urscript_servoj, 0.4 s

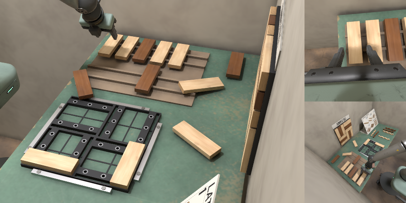R joints 2 21 34 113 -148 -35 -86, 444 328 89, 1 56 -83, 100 0 2, 57. Torso joints 405. Camera 954 -769 765, -23 74 -64, 96 29 -1
servoj([0.0322, 0.3729, 0.5961, 1.9788, -2.5910, -0.6078, -1.4965])
rq_move(123)
set_torso([0.405])

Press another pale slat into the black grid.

servoj([-0.1231, 0.4462, 0.4893, 1.9589, -2.5463, -0.5401, -1.5105])
rq_move(112)
